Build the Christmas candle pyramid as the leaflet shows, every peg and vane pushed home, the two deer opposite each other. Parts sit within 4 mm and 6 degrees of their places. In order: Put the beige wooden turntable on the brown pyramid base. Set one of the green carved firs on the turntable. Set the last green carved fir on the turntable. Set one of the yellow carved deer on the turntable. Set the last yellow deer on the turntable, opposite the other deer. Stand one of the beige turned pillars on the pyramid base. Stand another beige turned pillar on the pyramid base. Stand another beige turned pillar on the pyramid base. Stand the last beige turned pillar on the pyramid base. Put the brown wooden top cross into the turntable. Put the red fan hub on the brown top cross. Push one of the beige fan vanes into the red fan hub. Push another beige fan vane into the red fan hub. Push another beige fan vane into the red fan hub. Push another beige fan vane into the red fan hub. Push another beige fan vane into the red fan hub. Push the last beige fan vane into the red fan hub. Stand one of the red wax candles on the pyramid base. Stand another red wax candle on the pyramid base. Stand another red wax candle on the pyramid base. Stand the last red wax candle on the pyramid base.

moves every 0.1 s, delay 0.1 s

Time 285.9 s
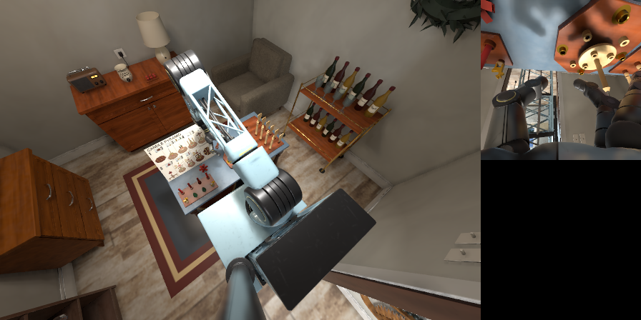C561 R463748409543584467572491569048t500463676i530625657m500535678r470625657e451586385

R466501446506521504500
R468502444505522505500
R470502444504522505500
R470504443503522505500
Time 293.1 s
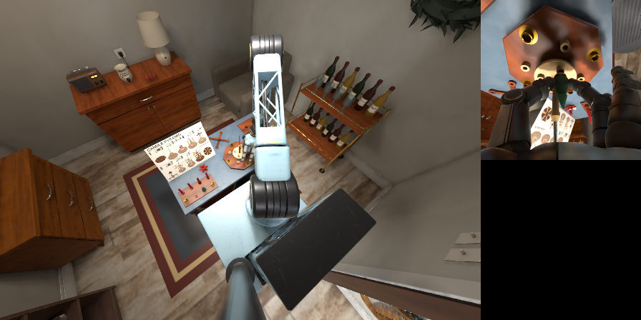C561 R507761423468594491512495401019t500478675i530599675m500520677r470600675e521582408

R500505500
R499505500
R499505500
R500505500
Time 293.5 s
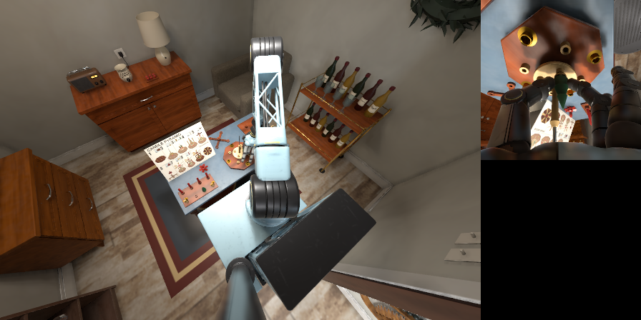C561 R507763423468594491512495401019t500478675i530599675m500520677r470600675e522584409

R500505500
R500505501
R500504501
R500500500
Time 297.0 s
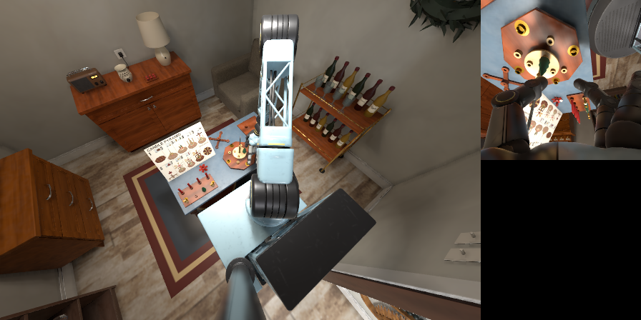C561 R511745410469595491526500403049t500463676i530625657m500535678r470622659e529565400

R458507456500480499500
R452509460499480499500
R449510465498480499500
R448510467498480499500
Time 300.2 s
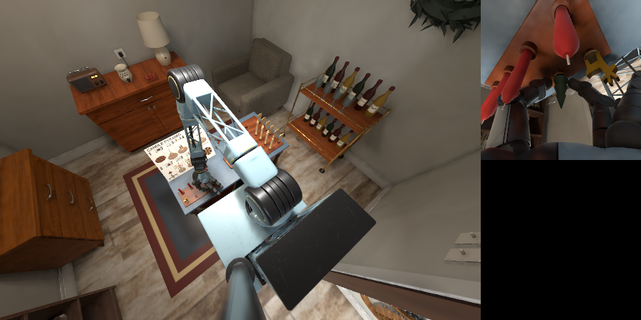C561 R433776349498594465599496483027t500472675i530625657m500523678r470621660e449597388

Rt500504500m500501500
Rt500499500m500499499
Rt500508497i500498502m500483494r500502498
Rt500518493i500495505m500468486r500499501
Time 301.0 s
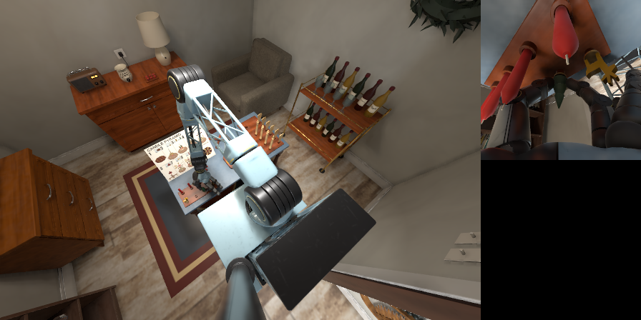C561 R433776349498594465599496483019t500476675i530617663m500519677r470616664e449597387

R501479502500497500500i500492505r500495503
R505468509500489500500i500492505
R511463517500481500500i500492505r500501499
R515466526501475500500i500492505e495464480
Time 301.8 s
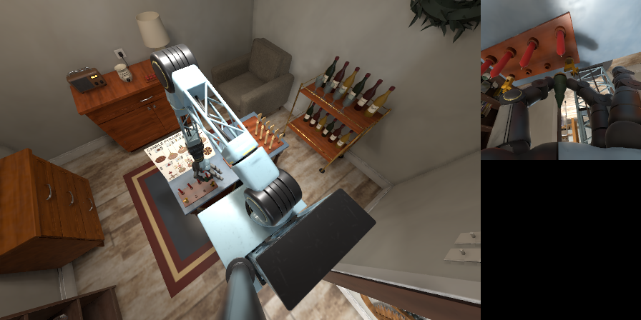C561 R441757362512594469596497528019t500477675i530600674m500519677r470603673e448577378

R526498541500469499500
R527501541500469500500
R528503541500470500500e504505506
R529504542501470499500e504506506
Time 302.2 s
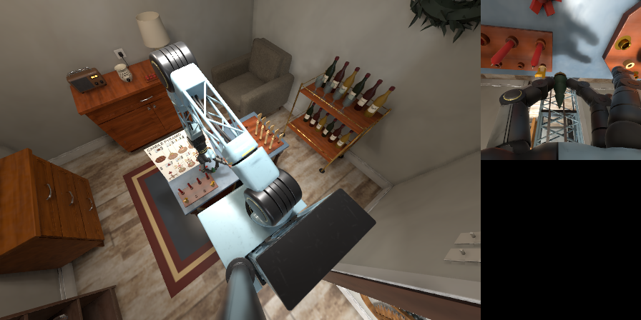C561 R451755379524594477575497566019t500477675i530600675m500519677r470603673e448576378

R529504540501470499500e503505505
R529504539501470500500e502505504
R531503539500470500500e501505503
R531503538500470500500e501505503
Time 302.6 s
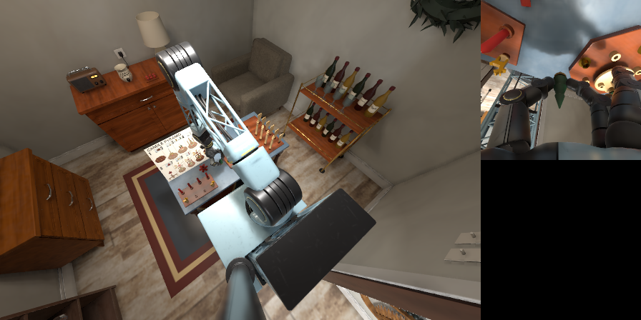C561 R463756396531594489541497591019t500477675i530600675m500519677r470603673e451578381

R531502537501470499500e501504503
R531500537501470499500e500503502
R530499536500470500500e500503501
R527499533500473500500e499503501
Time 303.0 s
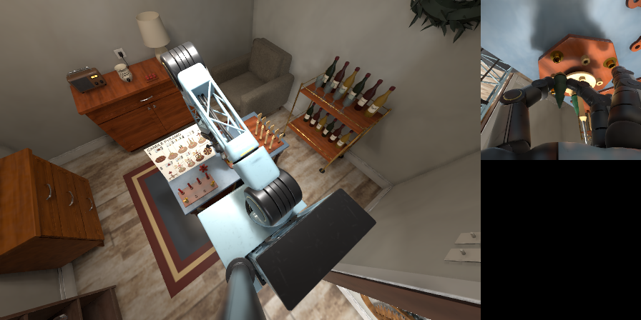C561 R476757412533594503500497600019t500477675i530600675m500519677r470603673e453580383

R523501528501477499500e496506500
R516504520501483499500
R509507512501490500500
R504505506501496500500
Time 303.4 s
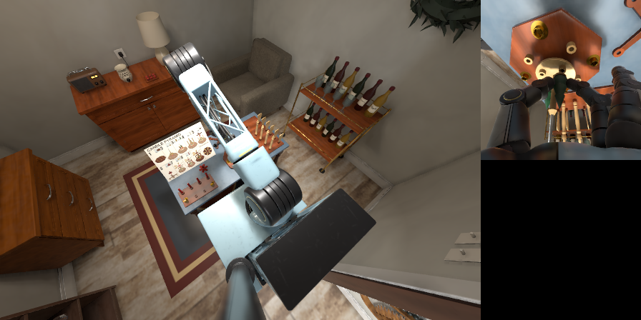C561 R485758424531594513467498594019t500477675i530600675m500519677r470603673e454581385

hold
hold
hold
hold
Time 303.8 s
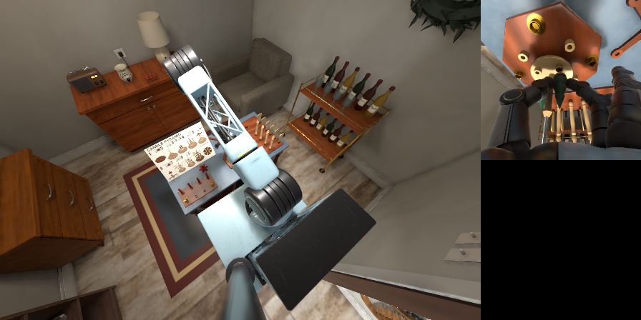C561 R486759426531594515463497593019t500477675i530600675m500519677r470603673e453583385

R500501499
R500503498500500501500
R499504498
R500505499
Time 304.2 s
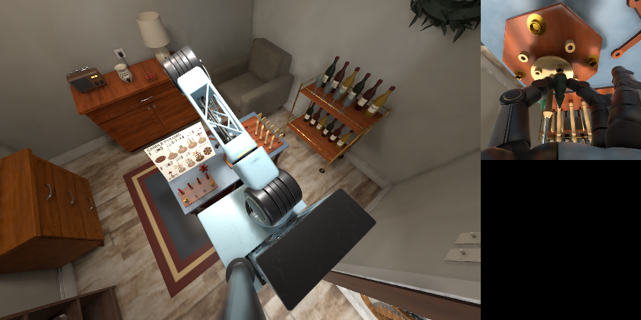C561 R486760425530594515463497593019t500477675i530600675m500519677r470603673e452584384

R499505500
R500505500
R500504500
R501505500
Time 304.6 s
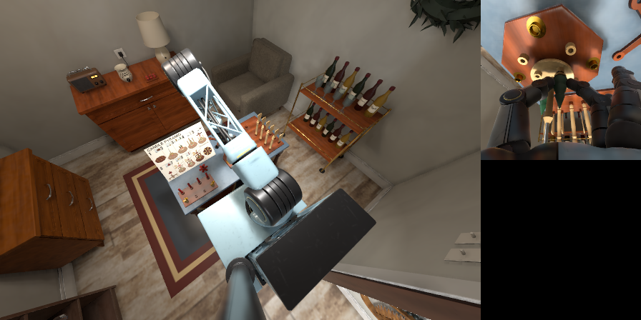C561 R486762425530594515463497593019t500477675i530600675m500519677r470603673e451586385

R500505500
R500505500
R500505499
R501505499
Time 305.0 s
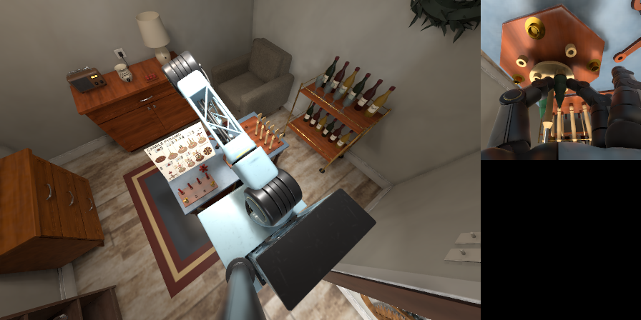C561 R486764425530594515463497593019t500477675i530600675m500519677r470603673e451588385

R500504500
R501499500
hold
hold
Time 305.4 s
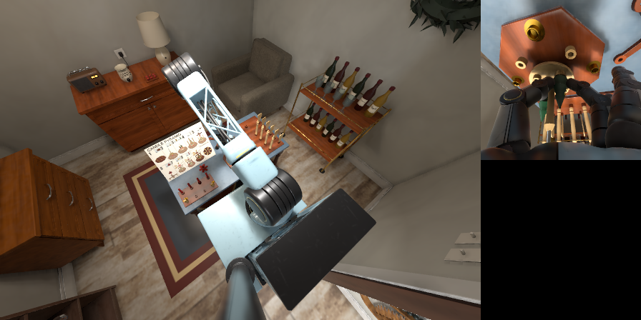C561 R486764425530594515463497593019t500477675i530600675m500519677r470603673e450588385

hold
hold
hold
R501500500t500513496m500479492r500503498
Rt500500499m500499500r500501500
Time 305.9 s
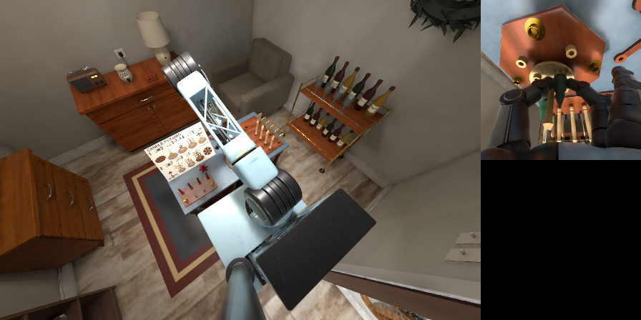C561 R486764425530594515463497593019t500477675i530600675m500519677r470603673e450588385

Rt500499500m500501500
hold
Rt500499500m500500499
Ri500502499m500500499
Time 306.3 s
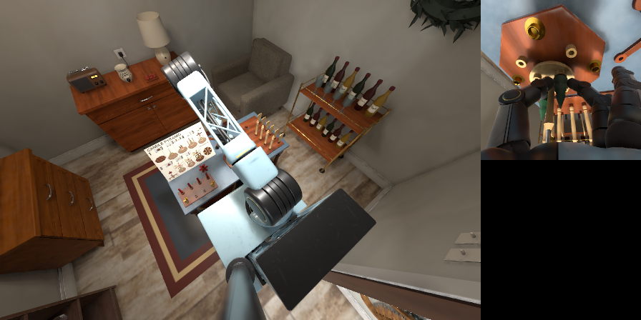C561 R486764425530594515463497593023t500475675i530600675m500522678r470603673e450588385

Rt500495500i500503498m500504500r500502499
Rt500495500m500504500r500501499
Rt500496500r500502499
Rt500499500i500511493m500503500r500510493
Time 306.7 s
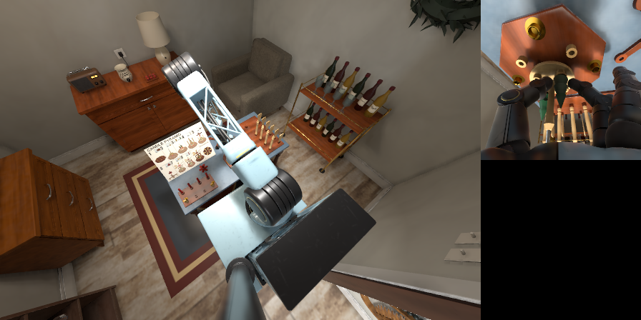C561 R486764425530594515463497593029t500472675i530602673m500524678r470605672e450588385

Ri500516490r500513491
Rt500500501i500516489r500508494
Ri500512490r500511491
Ri500508493r500509492
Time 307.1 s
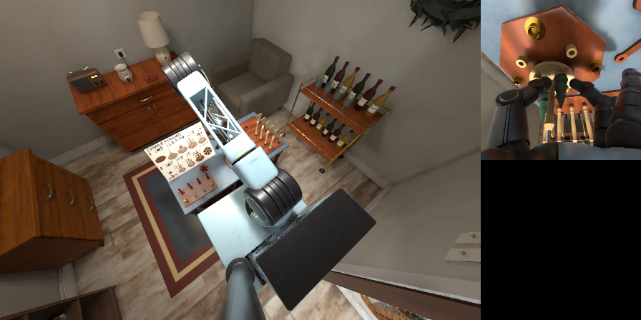C561 R486764425530594515463497593033t500470675i530616664m500527678r470614666e450588385

Rr500508493
R498495499t500496500m500504500
R496486498t500493500m500508500
R493477496500499500500t500493500i500501499r500501499
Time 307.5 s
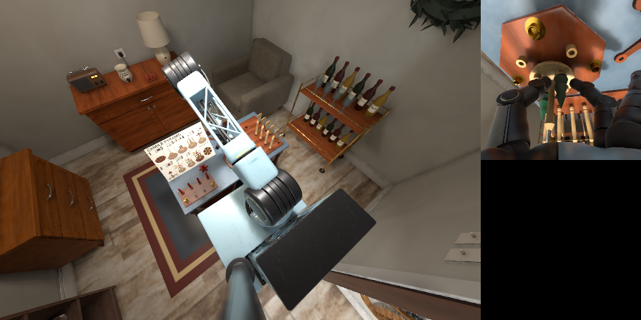C561 R486764425530594515463497593035t500470676i530624658m500528678r470623658e450588385

R491474494500498500500t500495500r500501499
R488479489500493500500
R486488481499485500500
R486496475499480500500
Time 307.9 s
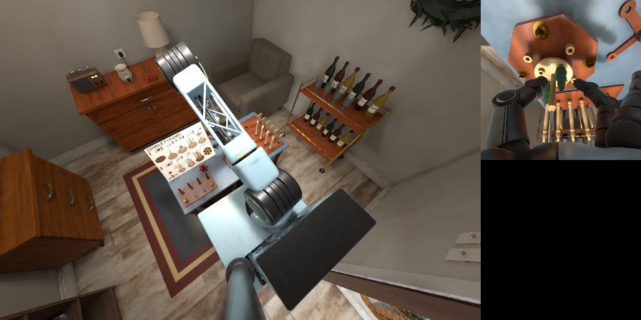C561 R482754422529594517459496591048t500463676i530624657m500535678r470624657e449579379

R487500474499479500500
R488502475499480500500e454515456
R487501475499479500500e457516454
R485499472500476500500e460515451
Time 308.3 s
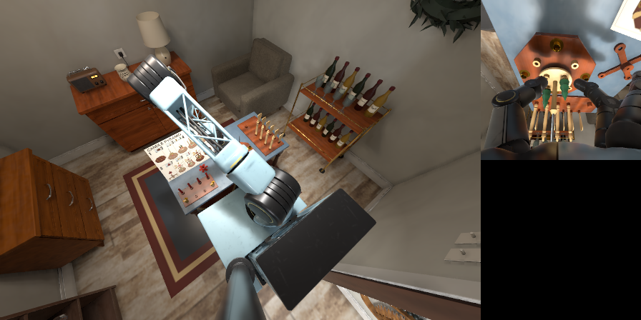C561 R477754412523595522435498576049t500463676i530625657m500535678r470624657e432581363

R483498468500473500500e465513452
R482497465500472501500e470511453
R481497464499470501500e472512451
R481499463499470500500e472518447
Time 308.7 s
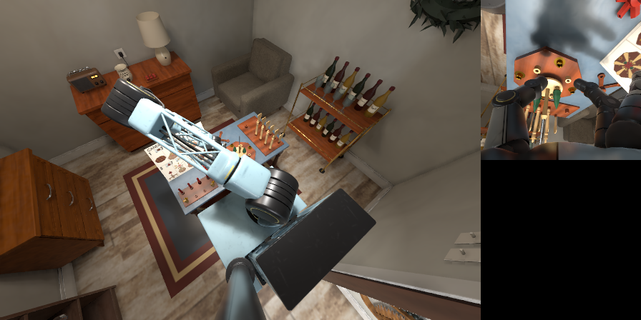C561 R469753399513595529412498547049t500463676i530625657m500535678r470624657e417586344

R480501463499470500500e472522444
R480504463500470500500e475527443
R479505464500469500500e479530443
R477506464500469500500e482529442
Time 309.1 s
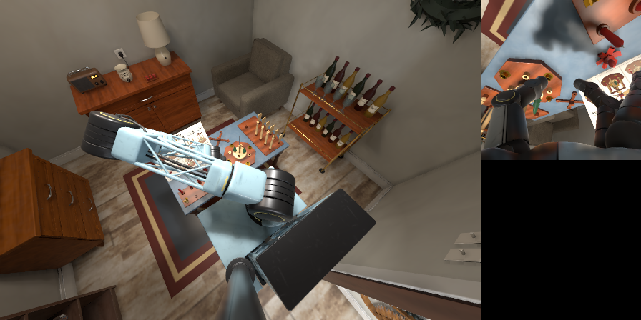C561 R461753384499595530400498505049t500463676i530625657m500535678r470625657e406595321

R476506465501470500500
R475508467502471500500
R475509469503473501500
R481511475503479501500
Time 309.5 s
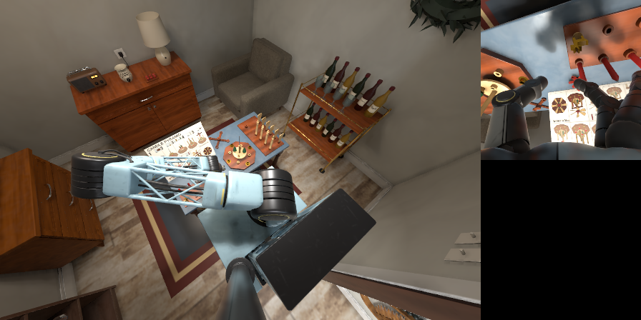C561 R451756369487595529408499462049t500463676i530625657m500535678r470624657e400606296

R489511482502486500500e499526465
R496508492501493500500
R499503498
hold
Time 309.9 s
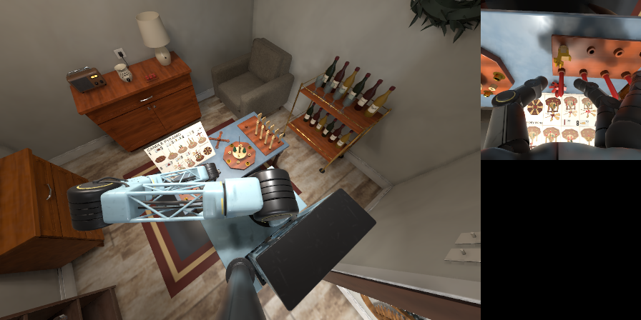C561 R445759361481594528419501442049t500463676i530625657m500535678r470624657e399616281

hold
hold
R501509497t500503500m500498500
R503520494t500505500m500496500
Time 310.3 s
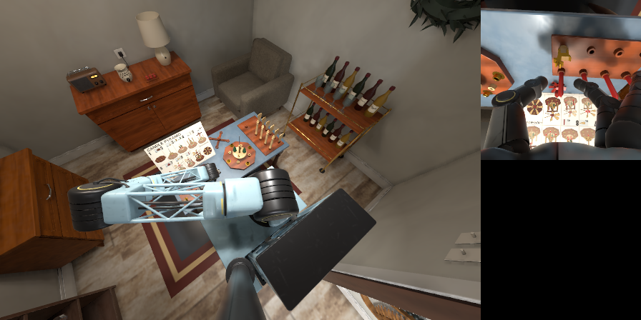C561 R445759361480594528419500442049t500463676i530625657m500535678r470624657e399616281

R505530491t500505500
R506534490t500505500m500496500
R506530491t500505500m500496500e502534493
R505522493t500505500m500496500e502525494
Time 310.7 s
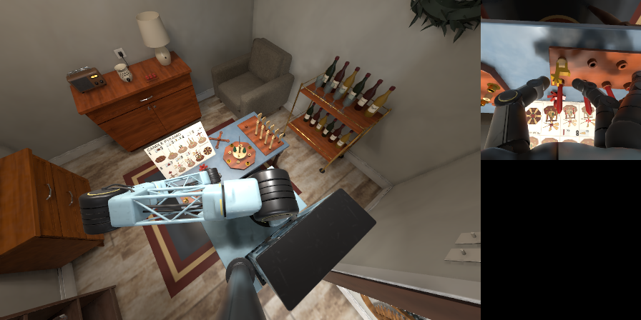C561 R447770358480594528419500442041t500467676i530625657m500531678r470624657e399627280

R503512496t500505500m500496500e501513497
Rt500505500m500496500e501507498
Rt500505500m500496500
Rt500505500m500496500
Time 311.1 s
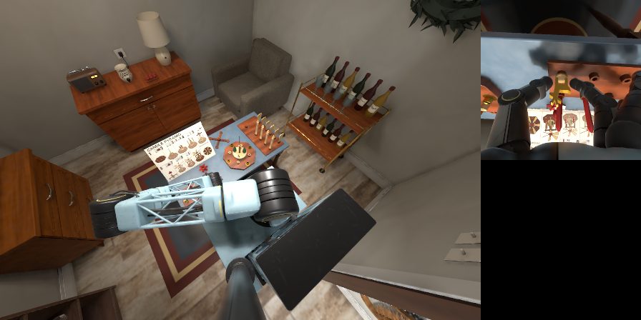C561 R448777356480594528419500442030t500473676i530625657m500527678r470624657e400634278

Rt500505500m500496500
Rt500505500m500496500
Rt500504498i500499501m500494498
Rt500513494i500495505m500478491r500494505
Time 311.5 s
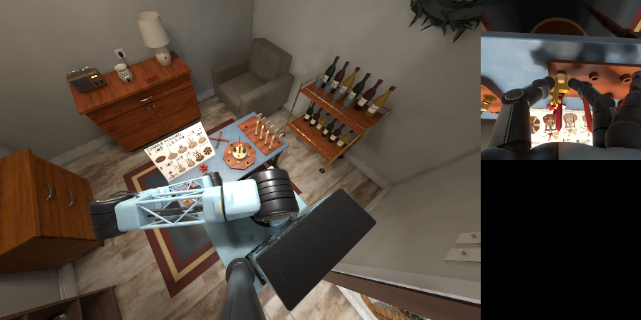C561 R448777356480594528419500442023t500477676i530625657m500524678r470624657e400634277

Rt500523490i500493506m500464483r500493506
Rt500525488i500493506m500461480r500492506
Ri500492506r500492506
Rt500525489i500492506r500492506
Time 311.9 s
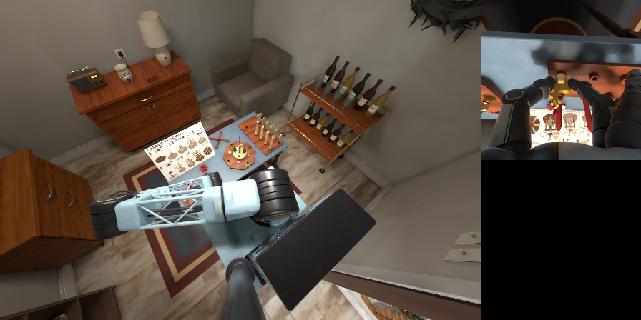C561 R448777356480594528419500442019t500479675i530619662m500522677r470618662e400634277

R501498500i500492506m500461480r500492505
R501489500i500492505r500492505
R502477503499501501500i500492505r500492505e498480504
R510467513495503502500i500493504r500492505e497475526
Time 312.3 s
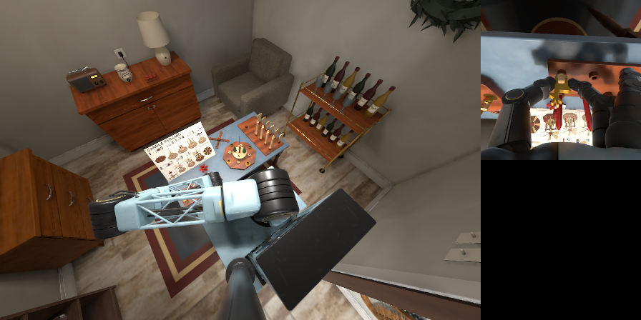C561 R448775356480594528419500442019t500480675i530610669m500522677r470609669e400633277

R518463525491506502500i500493504r500492505
R524465536490510502500i500494503r500491504e502465576
R528469543491513502500e507468580
R532477547495516501500i500496502r500495502
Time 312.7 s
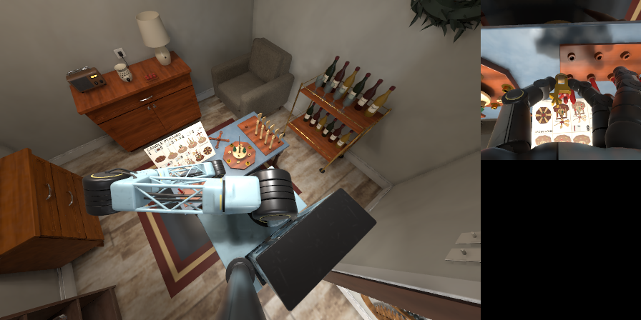C561 R454761365480596521414493449019t500480675i530601674m500522677r470599674e399620295

R535486551499519500500i500496502
R538495552502521498500e513494555
R541501550504522496500e513505545
R543505548505521496500e513510542
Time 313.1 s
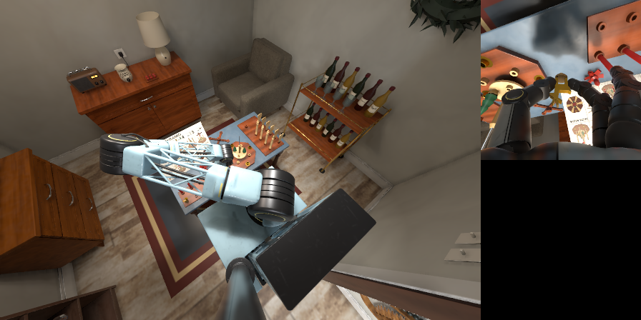C561 R468755385485596522404491473019t500480675i530597676m500522677r470595676e403613323

R545507546505520495500e514513540
R543507543505519495500e515511537
R537504539505517496500e514507532
R527504529504513497500e511507523
